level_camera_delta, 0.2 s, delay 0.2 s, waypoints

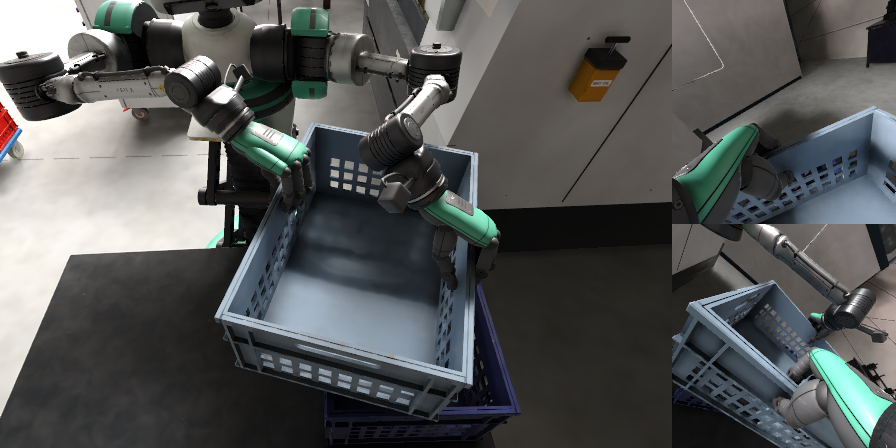R -52 459 442, 14 97 -18, 95 -18 -23, 0, tips 15 32 124, 21 46 124, 5 47 123, -13 47 122, -28 50 109. L 192 465 287, 9 93 -35, -96 17 22, 0, tips 14 -36 124, 21 -50 124, 2 -50 125, -16 -51 123, -30 -59 109. Camera 1553, 3 77 64, 100 -3 0

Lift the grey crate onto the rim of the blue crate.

R550500455500471499500t504538481i497480489m500495497r501494497l500499500 L580500520500469500500t504462480i498517492m503510493r506514492l502499500
